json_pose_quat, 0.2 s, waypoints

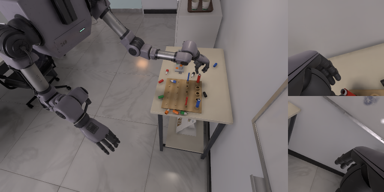R 380 -280 208, 0 0 -100, 100 0 0, 96, tips 15 -12 123, 26 105 124, 5 106 125, -16 106 122, -40 102 103. L 635 395 130, 0 0 -100, -71 -70 0, 29, tips 15 -25 124, 22 -69 126, 5 -69 125, -11 -40 66, -27 -38 59. Base. Camera 726 -431 849, -36 52 -77, 88 46 -10
{"right": {"position": [0.380, -0.280, 0.208], "rotation": [0.001, 0.708, 0.707, -0.002], "gripper": 0.096, "thumb": [0.015, -0.012, 0.123], "index": [0.026, 0.105, 0.124], "middle": [0.005, 0.106, 0.125], "ring": [-0.016, 0.106, 0.122], "little": [-0.040, 0.102, 0.103]}, "left": {"position": [0.635, 0.395, 0.130], "rotation": [0.001, 0.922, -0.386, 0.000], "gripper": 0.029, "thumb": [0.015, -0.025, 0.124], "index": [0.022, -0.069, 0.126], "middle": [0.005, -0.069, 0.125], "ring": [-0.011, -0.040, 0.066], "little": [-0.027, -0.038, 0.059]}, "base": [0.000, 0.000, 0.000]}

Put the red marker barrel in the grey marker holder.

{"right": {"position": [0.379, -0.280, 0.208]}, "left": {"position": [0.635, 0.395, 0.128], "rotation": [0.001, 0.922, -0.386, 0.001], "index": [0.022, -0.069, 0.125], "ring": [-0.011, -0.040, 0.067], "little": [-0.027, -0.037, 0.059]}}
